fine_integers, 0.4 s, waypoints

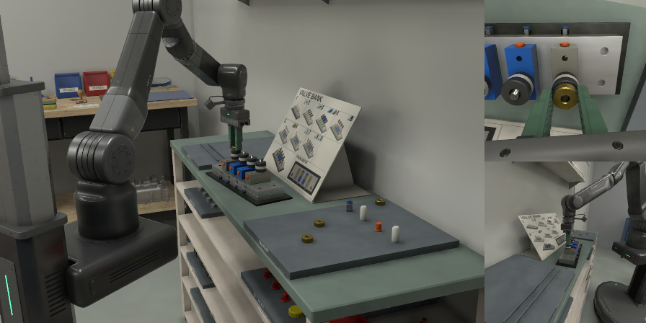R 623 40 111, 0 0 -100, 36 93 0, 26. Base. Camera -715 -1007 548, 76 58 -28, 60 -80 -3
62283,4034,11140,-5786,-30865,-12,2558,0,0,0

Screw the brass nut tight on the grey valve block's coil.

62360,4034,11088,-13230,-28491,-28,33,-10,-20,-1
